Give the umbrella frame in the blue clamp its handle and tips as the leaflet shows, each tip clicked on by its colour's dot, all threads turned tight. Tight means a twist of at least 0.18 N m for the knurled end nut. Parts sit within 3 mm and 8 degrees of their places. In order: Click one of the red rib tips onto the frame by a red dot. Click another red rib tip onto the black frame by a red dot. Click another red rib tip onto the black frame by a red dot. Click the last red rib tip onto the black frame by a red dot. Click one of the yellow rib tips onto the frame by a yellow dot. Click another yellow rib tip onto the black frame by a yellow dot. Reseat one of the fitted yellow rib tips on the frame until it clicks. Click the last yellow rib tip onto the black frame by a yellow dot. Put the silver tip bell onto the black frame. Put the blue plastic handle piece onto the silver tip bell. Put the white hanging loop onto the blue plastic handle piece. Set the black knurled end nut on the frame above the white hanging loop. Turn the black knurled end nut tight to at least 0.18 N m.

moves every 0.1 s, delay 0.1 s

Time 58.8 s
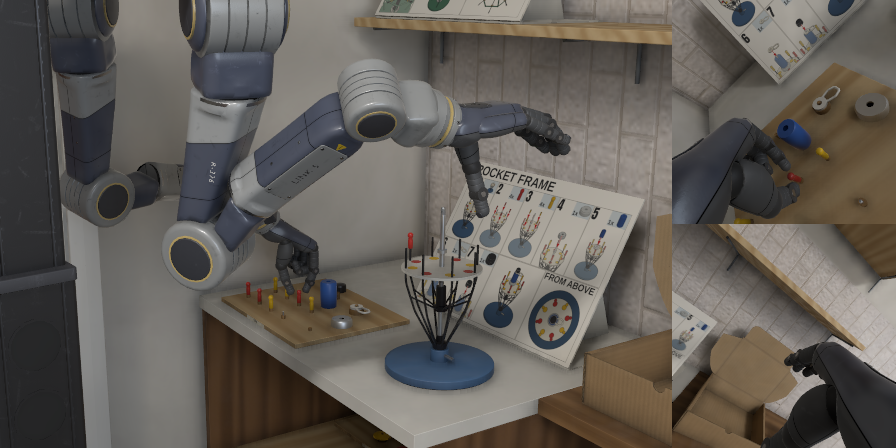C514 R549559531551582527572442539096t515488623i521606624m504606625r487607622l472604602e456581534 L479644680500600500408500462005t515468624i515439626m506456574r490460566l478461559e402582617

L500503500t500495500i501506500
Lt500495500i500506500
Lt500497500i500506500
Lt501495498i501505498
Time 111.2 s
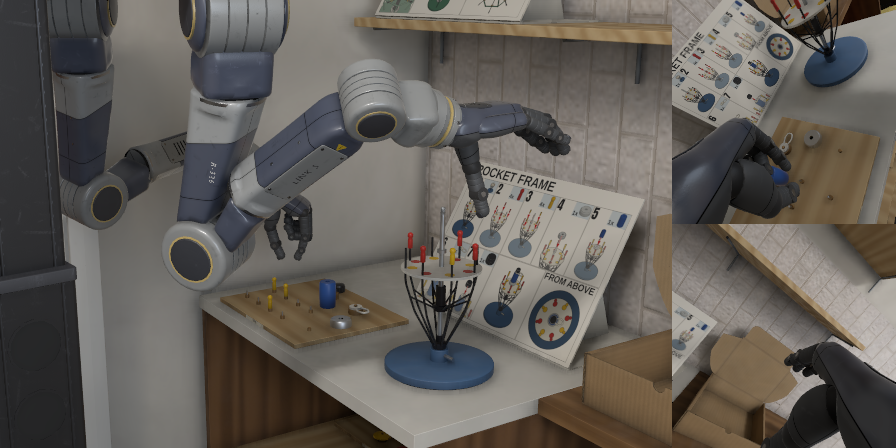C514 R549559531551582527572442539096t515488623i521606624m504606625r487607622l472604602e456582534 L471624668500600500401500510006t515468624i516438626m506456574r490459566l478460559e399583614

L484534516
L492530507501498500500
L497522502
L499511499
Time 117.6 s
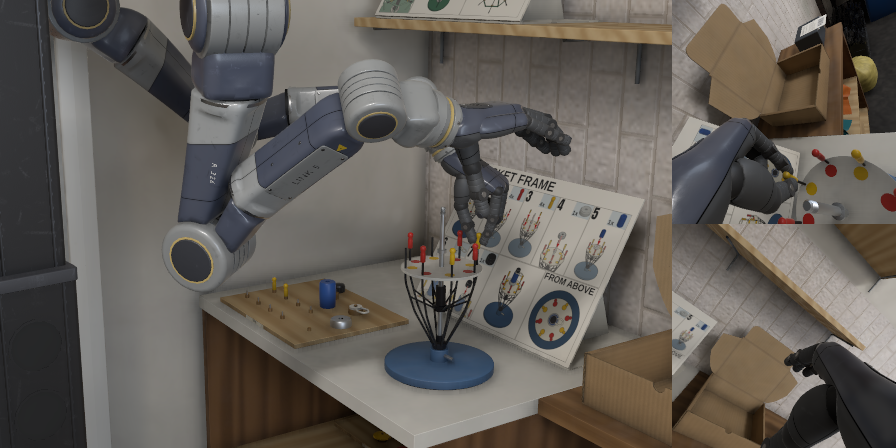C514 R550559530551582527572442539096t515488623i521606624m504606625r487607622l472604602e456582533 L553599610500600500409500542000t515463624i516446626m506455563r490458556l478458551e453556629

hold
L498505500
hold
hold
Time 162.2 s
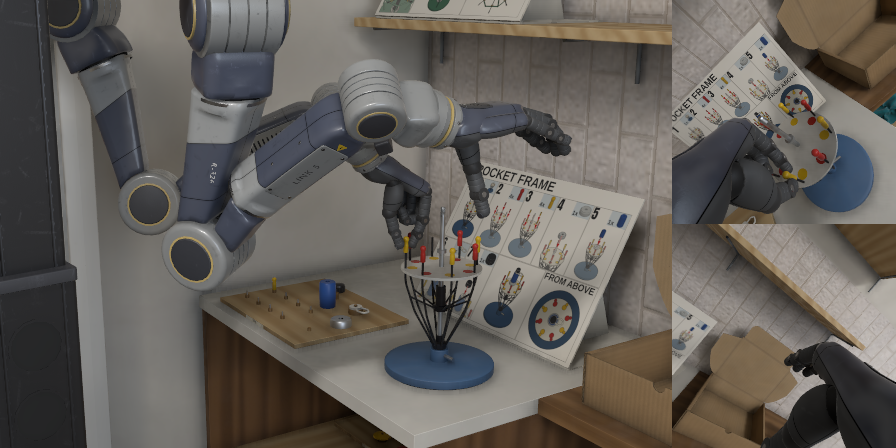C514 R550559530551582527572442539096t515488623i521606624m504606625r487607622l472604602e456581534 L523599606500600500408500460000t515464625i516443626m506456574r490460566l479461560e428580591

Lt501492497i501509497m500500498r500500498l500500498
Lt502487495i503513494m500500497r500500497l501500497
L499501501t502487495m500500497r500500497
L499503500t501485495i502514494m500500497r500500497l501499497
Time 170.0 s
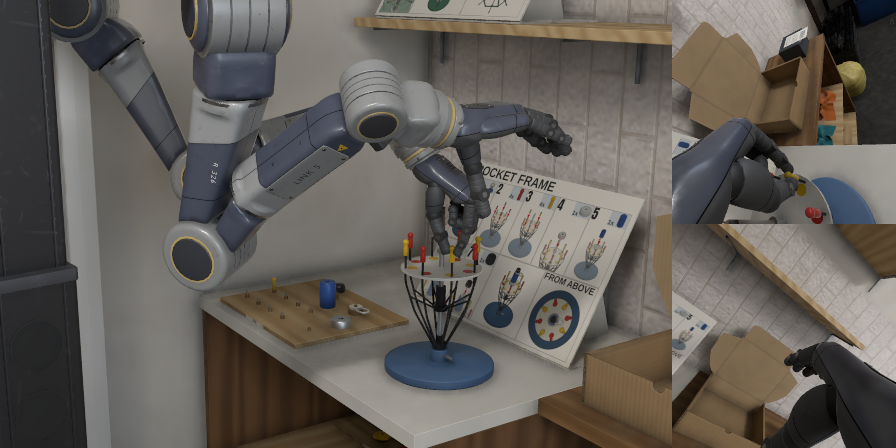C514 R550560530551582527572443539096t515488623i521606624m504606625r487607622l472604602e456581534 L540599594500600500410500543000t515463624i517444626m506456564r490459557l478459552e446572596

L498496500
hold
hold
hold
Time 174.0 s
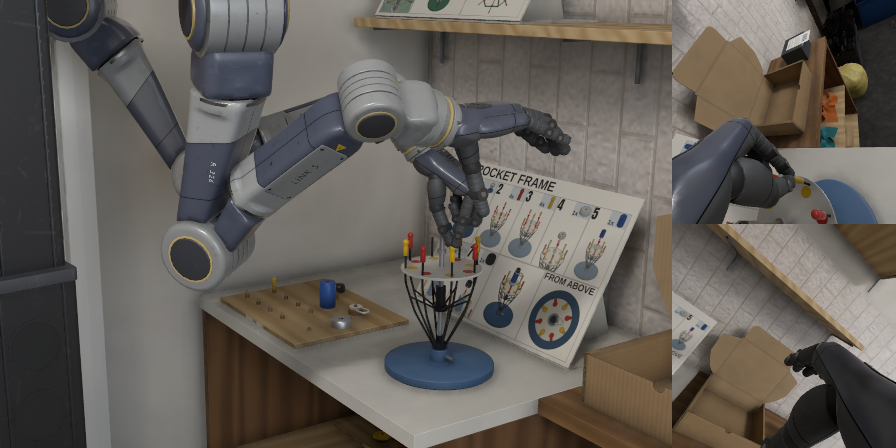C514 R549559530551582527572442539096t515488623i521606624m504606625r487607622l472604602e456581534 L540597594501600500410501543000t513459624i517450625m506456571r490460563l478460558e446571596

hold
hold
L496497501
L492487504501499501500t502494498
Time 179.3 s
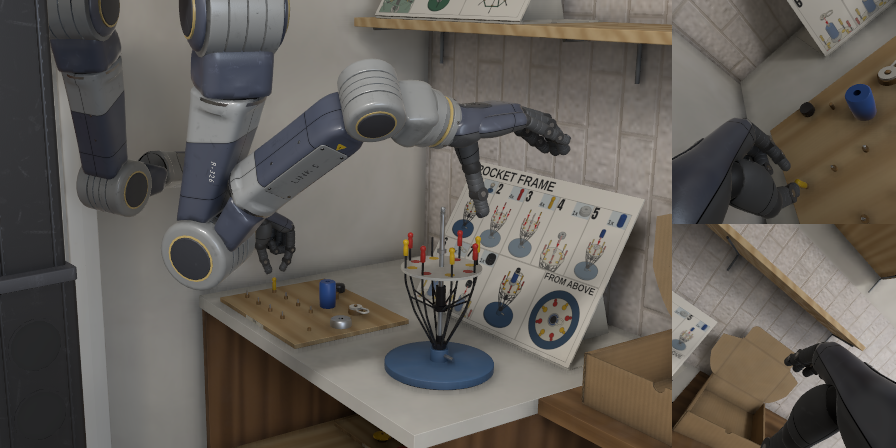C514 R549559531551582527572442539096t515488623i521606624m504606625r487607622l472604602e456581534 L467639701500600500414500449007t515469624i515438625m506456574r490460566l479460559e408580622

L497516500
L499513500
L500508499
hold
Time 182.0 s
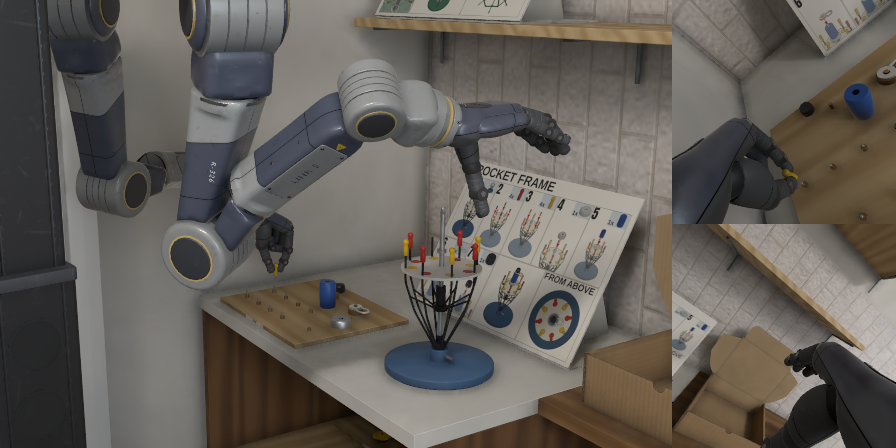C514 R549559531551582527572442539096t515488623i521606624m504606625r487607622l472604602e456581534 L468633700500600500414500449000t515461624i518443625m506456564r491459557l479459552e407581620

L527470468
L530474465
L531477464
L531477464
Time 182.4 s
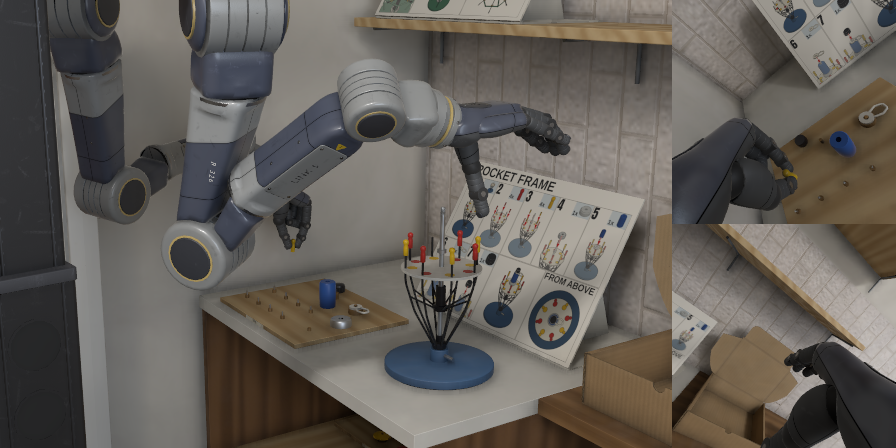C514 R549559531551582527572442539096t515488623i521606624m504606625r487607622l472604602e456581534 L479620686500600500414500449000t515461624i518443625m506455563r490458556l478458551e408582615

L531477464500499500500t503487495i501513495r500499500
L531478464
L531478464
L531477465
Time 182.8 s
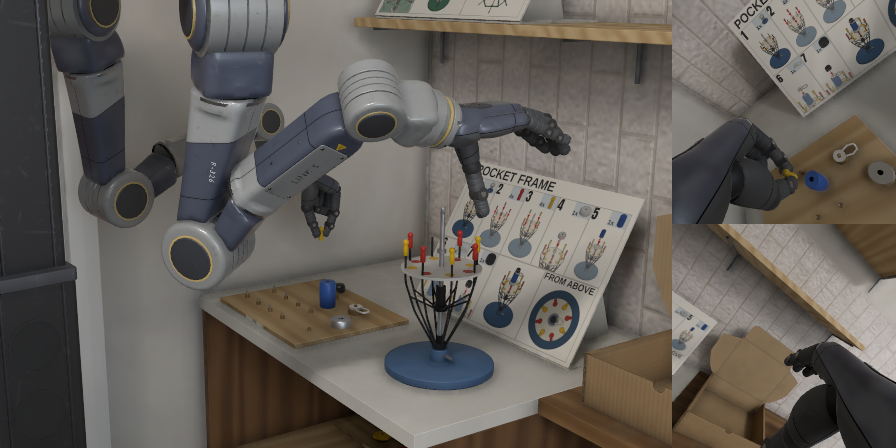C514 R549559531551582527572442539096t515488623i521606624m504606625r487607622l472604602e456581534 L495609669500600501414500448000t516461624i517443625m506455563r490458556l478458551e411582615

L531477465
L531477464
L530477464
L530477464
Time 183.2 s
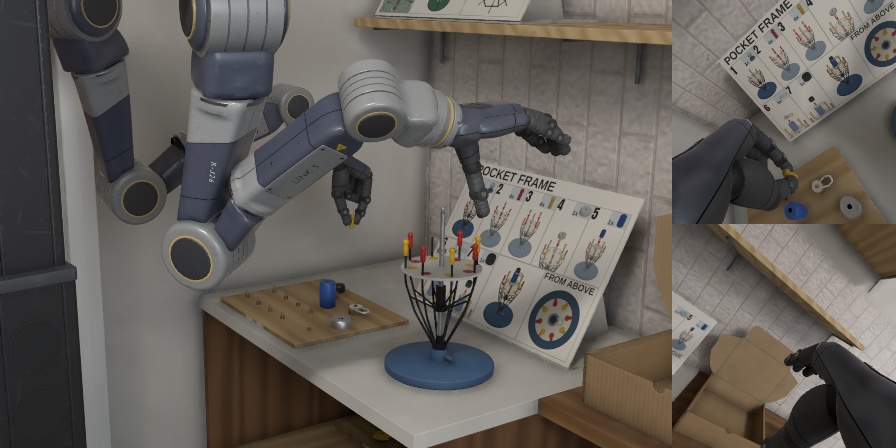C514 R550559531551582527572442539096t515488623i521606624m504606625r487607622l472604602e456581534 L507601656500600500414500448000t517461624i517443625m506455563r490457556l478458551e418580618

L531479464
L532482463e527489510
L532486462e529487508
L533491462499499500500
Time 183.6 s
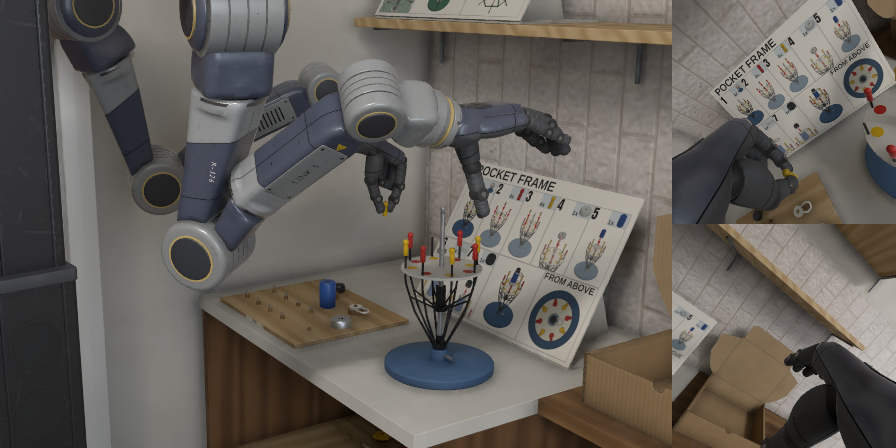C514 R550559531551582527572442539096t515488623i521606624m504606625r487607622l472604602e456582534 L521592640500600501415500448000t517461624i517443625m506455563r490457556l478458551e430576621

L532496462
L530501464500500500500
L522507473
L510513487
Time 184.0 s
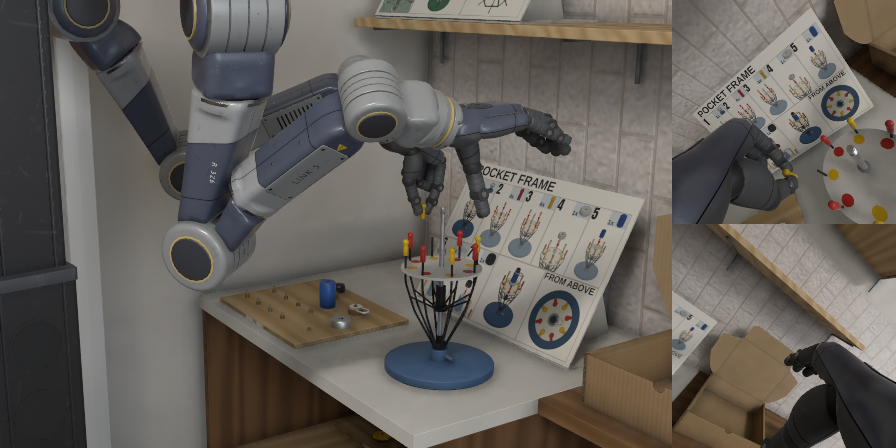C514 R550559530551582527572442539096t515488623i521606624m504606625r487607622l472604602e456581534 L535592624499600500415499448000t517461624i517443625m506455563r490457556l478458551e441571619

L501512497500500499500
L498506501
hold
hold
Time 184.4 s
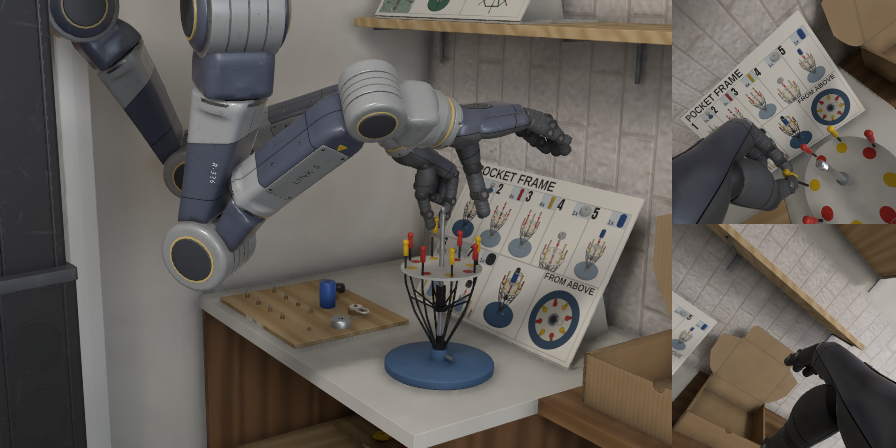C514 R550559531551582527572442539096t515488623i521606624m504606625r487607622l472604602e456581534 L536596622500600500415500447000t517461624i517443625m506455563r490457556l478458551e440572618

hold
hold
hold
L498499501t500487495
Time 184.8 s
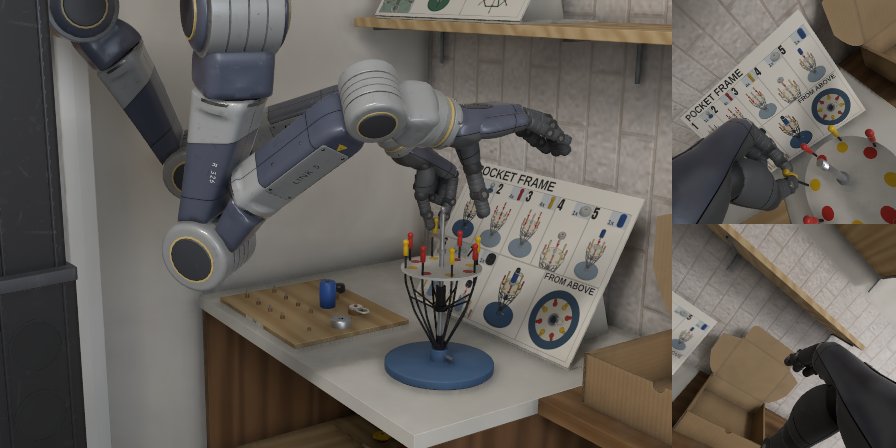C514 R550559530551582527572442539096t515488623i521606624m504606625r487607622l472604602e456581534 L536596622500600500415500447000t517461624i517443625m506455563r490457556l478458551e440572619

hold
hold
hold
L496500498501500496500
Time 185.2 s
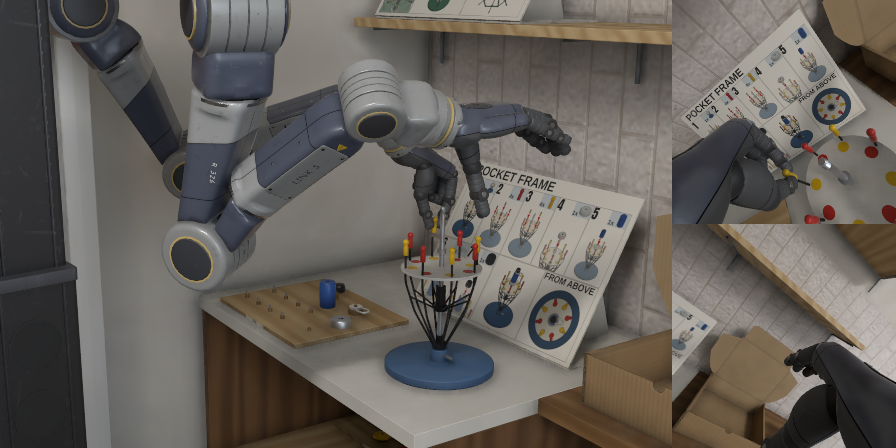C514 R550559531551582527572442539096t515488623i521606624m504606625r487607622l472604602e456581534 L536596623500600500415500447000t516461624i517443625m506455563r490457556l478458551e440572619

L494501497502500493500
L495502498502500495500
L498502500
hold
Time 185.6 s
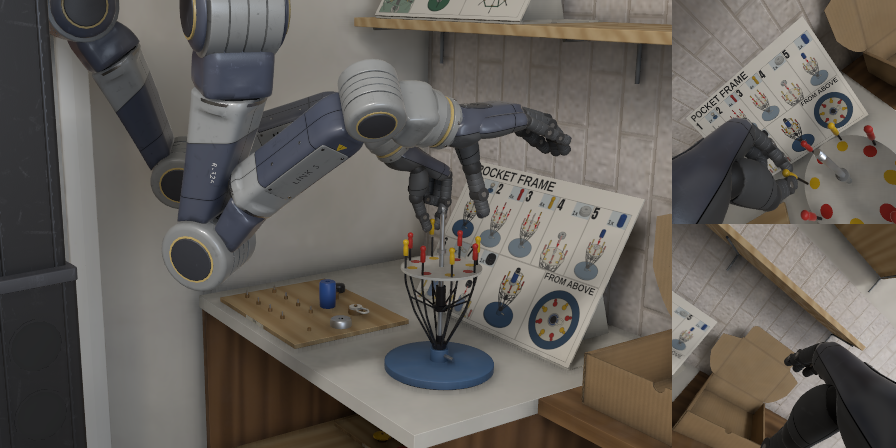C514 R549559530551582527572442539096t515488623i521606624m504606625r487607622l472604602e456581534 L535597622506600503415507447000t516461624i517443625m506455563r490457556l478458551e436575617

hold
hold
hold
L499500500
L500501500
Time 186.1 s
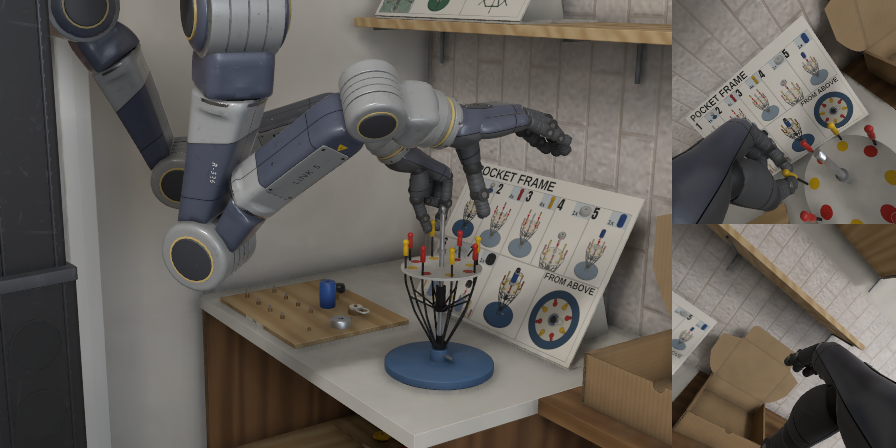C514 R550559531551582527572442539096t515488623i521606624m504606625r487607622l472604602e456581534 L535597622506600502415507447000t516461624i517443625m506455563r490457556l478458551e436575617

hold
L499500500
hold
hold
L499501500
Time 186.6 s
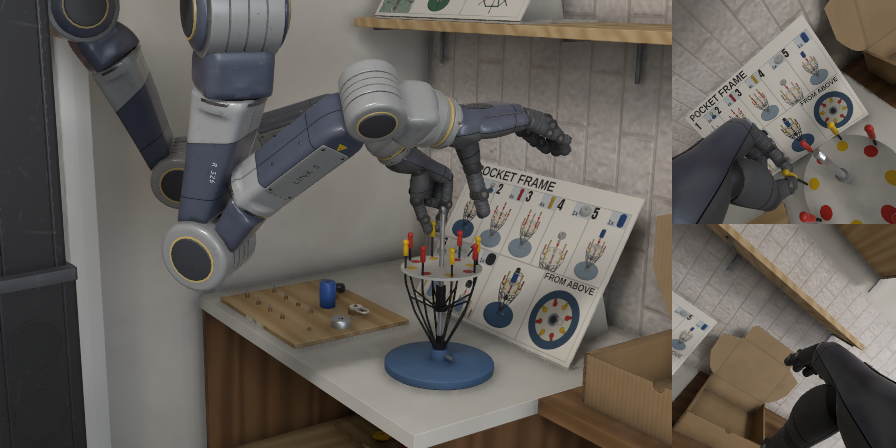C514 R550559531551582527572442539096t515488623i521606624m504606625r487607622l472604602e456581534 L535597622506600502415507447000t516461624i517443625m506455563r490457556l478458551e436575617

L499502500
L499502500
L499502500
L498503499
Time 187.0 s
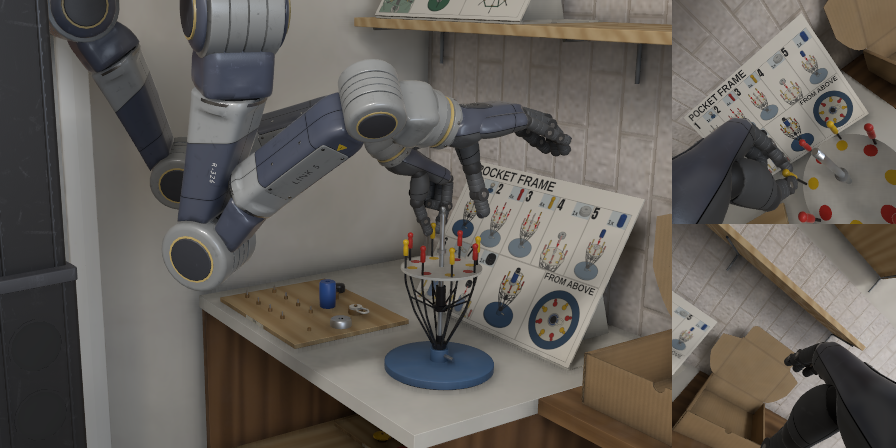C514 R550559530551582527572442539096t515488623i521606624m504606625r487607622l472604602e456581534 L535598622506600502415507448000t516461624i517443625m506455563r490457556l478458551e435575617

hold
L499502500
hold
hold
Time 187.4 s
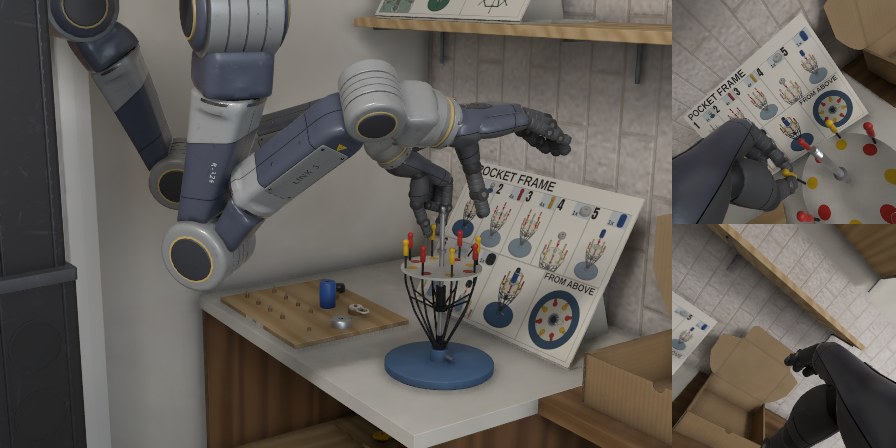C514 R550559530551582527572442539096t515488623i521606624m504606625r487607622l472604602e456581534 L535599622506600503415507448000t516461624i517443625m506455563r490457556l478458551e435575617

hold
hold
L498502499
L498505499
L498507500
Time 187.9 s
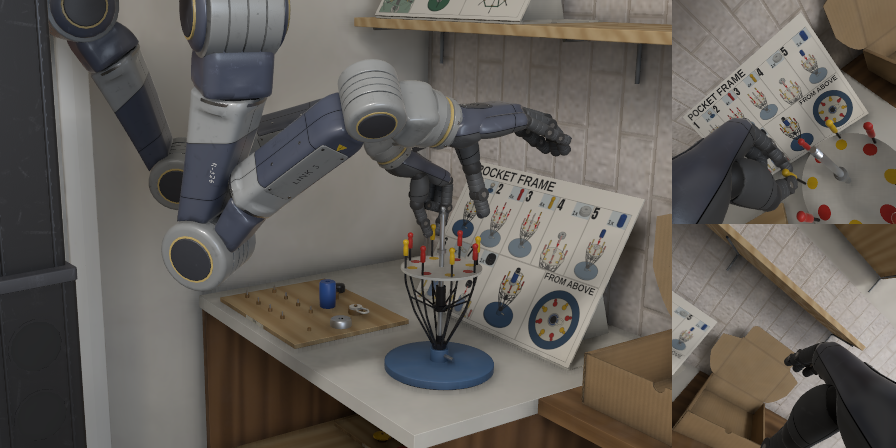C514 R550559530551582527572442539096t515488623i521606624m504606625r487607622l472604602e456581534 L535599622506600503415507447000t516461624i517443625m506455563r490457556l478458551e435575617

L498506500
hold
Lt502488496i502514494
hold
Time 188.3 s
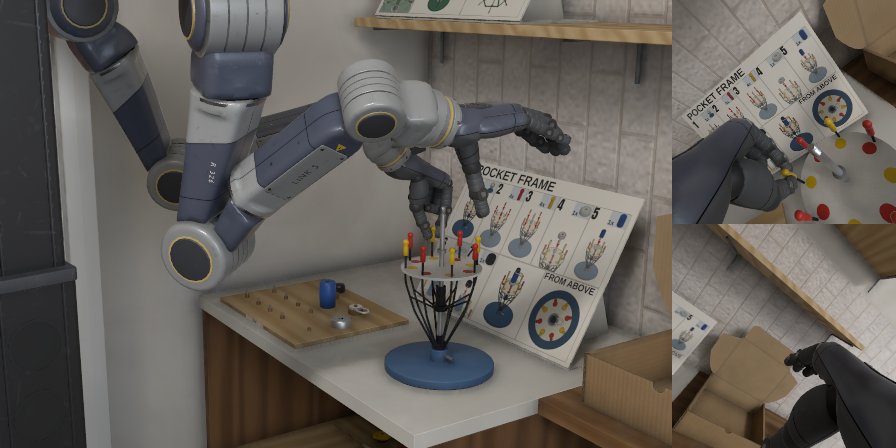C514 R549559530551582527572442539096t515488623i521606624m504606625r487607622l472604602e456581534 L535600622507600503415507448000t516460624i517443625m506455563r490457556l478458551e435575617

Lt501491497i501511496
L498503499t500497499i500503499
Lt500501500i500499501
L499502500t500502500i501498500
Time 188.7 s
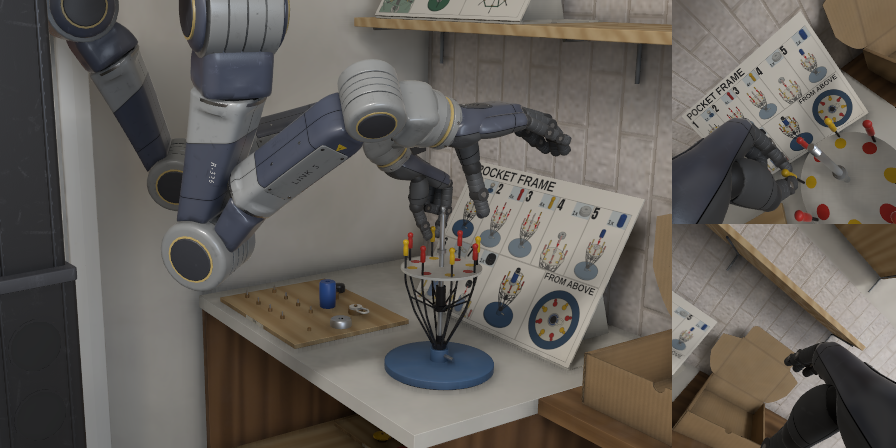C514 R550559530551582527572442539096t515488623i521606624m504606625r487607622l472604602e456582534 L535600622507600503415507448000t516461624i516443625m506455563r490457556l478458551e435575617

L499500500t500503500i500497500
Lt500503500i500496500
Lt500503500i499497500
Lt500504500m500500502r500501504l500501503
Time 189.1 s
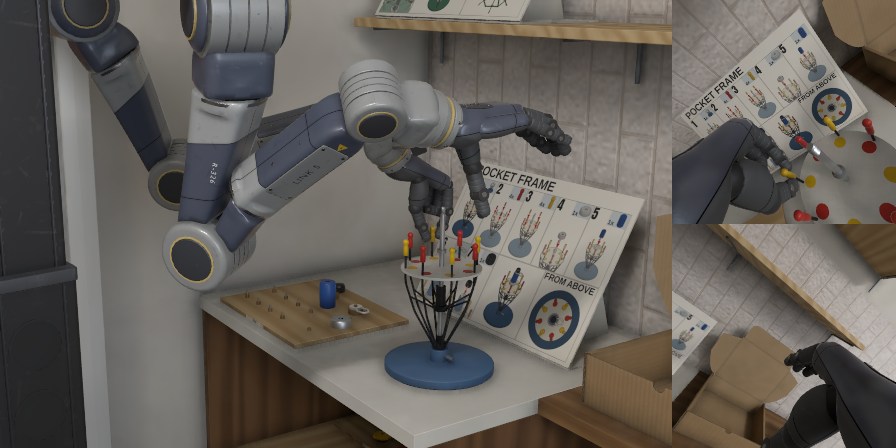C514 R550559531551582527572442539096t515488623i521606624m504606625r487607622l472604602e456582534 L535600622506600502415506447002t516465624i517439625m506455563r490457556l478458551e435575617

Lm500501507
L499498500m500501505r500503505l501503504
L499495500m500501507r500501505l501501504
L499490499t499501500i499500500m500500505r500501505l501501504
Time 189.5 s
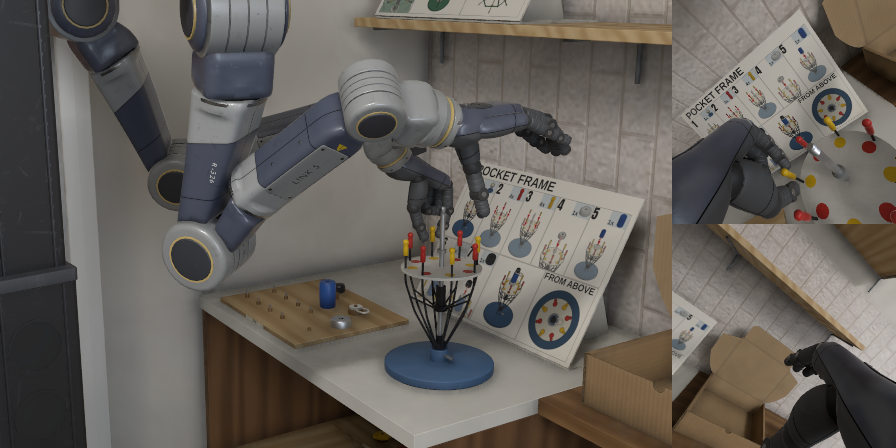C514 R550559530551582527572442539096t515488623i521606624m504606625r487607622l472604602e456581534 L535600622506600502415506447006t515468624i516438625m507456568r490460561l479461555e435575617

L499485499m500500505r500499503
L499483500r500500502l500500502
L500485500
L501489499r500500501l500500501
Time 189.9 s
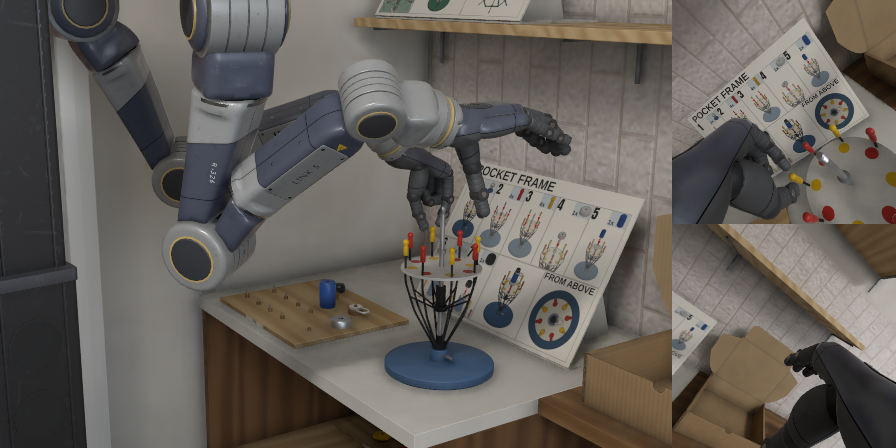C514 R550559530551582527572442539096t515488623i521606624m504606625r487607622l472604602e456581534 L535594622506600503415507447006t515469624i515438625m507456574r490460565l479461559e437574618

L500494499
hold
hold
hold
L499500500499500501500
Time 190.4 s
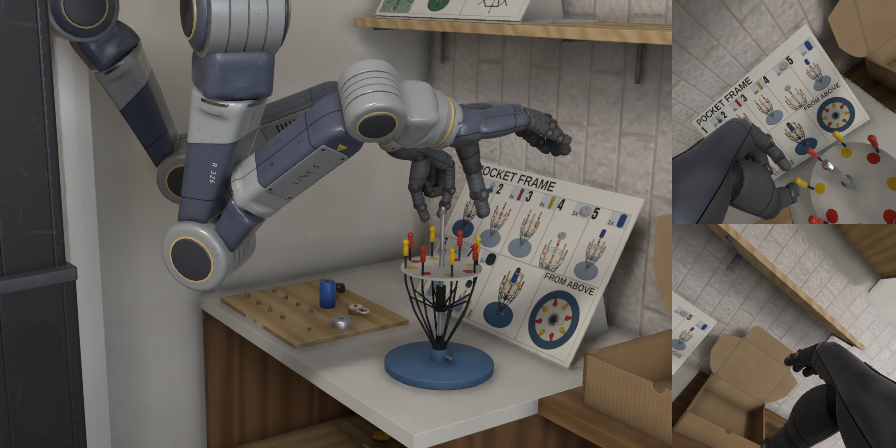C514 R550559530551582527572442539096t515488623i521606624m504606625r487607622l472604602e456581534 L535592622506600502415507447006t515469624i515438625m507456574r490460566l479461559e438573618

L500501501499500503500
L500501501499500504500
L500501500499500504500t500497500i500504500
L499502500499500503500t500496500
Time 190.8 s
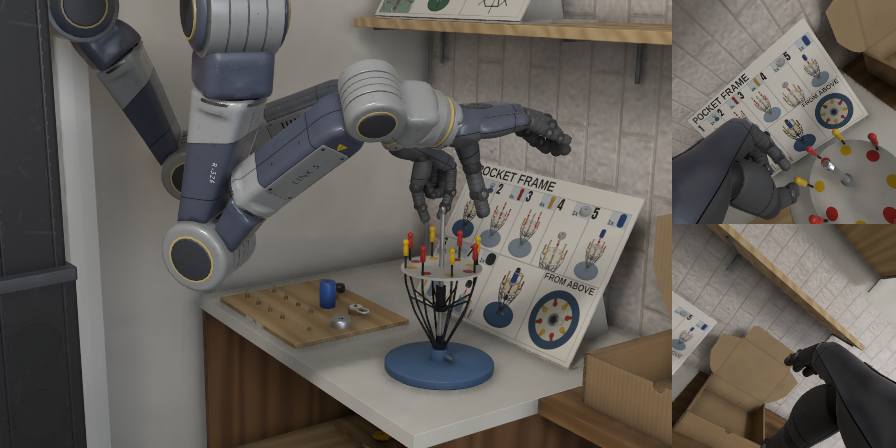C514 R550559531551582527572442539096t515488623i521606624m504606625r487607622l472604602e456581534 L536593622501600501415501447006t515468624i515438625m507456574r490460566l479461559e440572618

L499504500i500505500
Lt500496500i500505500
L498502500t500497500i500505500
L499502500t500497500i501505500
